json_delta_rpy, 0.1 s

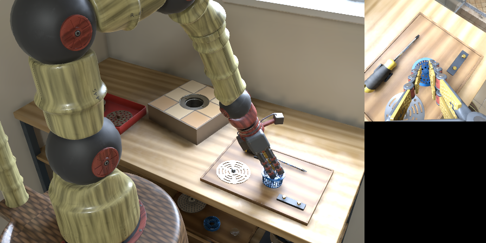R 560 -158 63, 32 -34 -89, -73 -68 0, 18. Base. Camera -290 -450 849, 66 48 -57, 57 -82 -3

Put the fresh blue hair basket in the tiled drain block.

{}
